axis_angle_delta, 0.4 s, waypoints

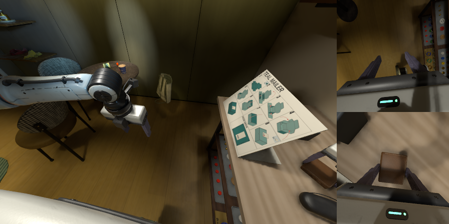R 442 -594 19, 15 -21 -97, -81 -58 0, 92. L 395 202 150, 21 0 -98, 0 -100 0, 88. Base. Head 12 45. Camera 150 17 542, 69 15 -71, 21 -98 0

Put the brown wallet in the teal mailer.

right position: -2.5 2.8 6.3; rotation: -0.20 -0.96 -0.18 0.2; gripper: 8.9
left position: 0.0 0.0 0.0
base: 0.0 0.0 0.0
head: -0.1 0.0
